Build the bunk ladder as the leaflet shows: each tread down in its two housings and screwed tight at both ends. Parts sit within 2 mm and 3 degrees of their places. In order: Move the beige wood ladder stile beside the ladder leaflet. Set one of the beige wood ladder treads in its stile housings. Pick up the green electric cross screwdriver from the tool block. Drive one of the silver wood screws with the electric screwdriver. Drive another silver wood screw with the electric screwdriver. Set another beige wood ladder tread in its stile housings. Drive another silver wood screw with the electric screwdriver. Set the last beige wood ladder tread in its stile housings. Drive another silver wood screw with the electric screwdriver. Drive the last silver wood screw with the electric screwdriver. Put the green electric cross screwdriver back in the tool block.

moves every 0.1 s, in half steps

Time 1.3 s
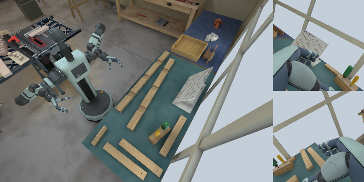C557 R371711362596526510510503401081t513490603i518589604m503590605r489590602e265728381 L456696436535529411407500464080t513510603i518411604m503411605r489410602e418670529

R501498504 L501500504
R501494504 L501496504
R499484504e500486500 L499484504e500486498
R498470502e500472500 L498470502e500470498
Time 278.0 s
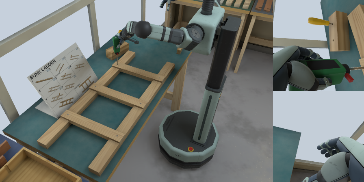C543 R556719751463589472438499579078t512494604i518584605m503584606r490585603e649676711 L464726609453588496519506402036t512480605i521432606m503432607r488406600e507653526

hold
hold
hold
hold
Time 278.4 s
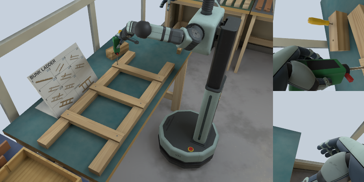C543 R556719751463589472438499579078t512494604i518584605m503584606r490585603e649676711 L464726609453588496519506402036t512480605i521432606m503432607r488406600e507653526

L500516494
L500518494
L500520496
L500522496
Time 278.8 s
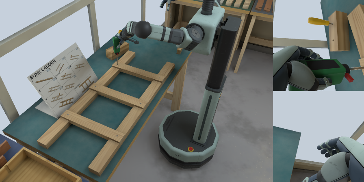C543 R556719751463588472438499579078t512494604i518584605m503584606r490585603e649676711 L464726609453588496519506402036t512480605i521432606m503432607r488406600e507653526

L500524494
L500526494
hold
hold
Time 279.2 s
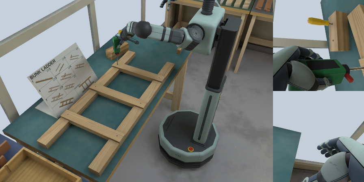C543 R556719751463588472438499579078t512494604i518584605m503584606r490585603e648676711 L465727609452588496519506402036t512481605i520432606m503432607r488406600e507653526

hold
L498524494
hold
L500524494
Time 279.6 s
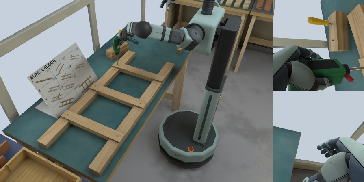C543 R556719751463588472438499579078t512494604i518584605m503584606r490585603e648676711 L464727609453588496519506402036t512481605i520432606m503432607r488406600e507653526

hold
hold
L498524494
hold
